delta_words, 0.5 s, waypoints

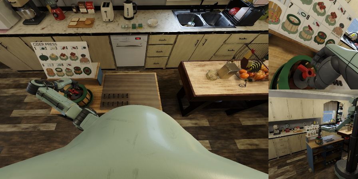R -519 709 409, 2 100 -1, 32 0 95, 43, tips 20 25 148, 27 87 150, 5 87 150, -16 87 145. Base. Camera 1743, 0 87 50, 100 0 0

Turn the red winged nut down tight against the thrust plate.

R up 4 ccw 1 open 1t531518497i502525499m500514502r499507501 B500500500
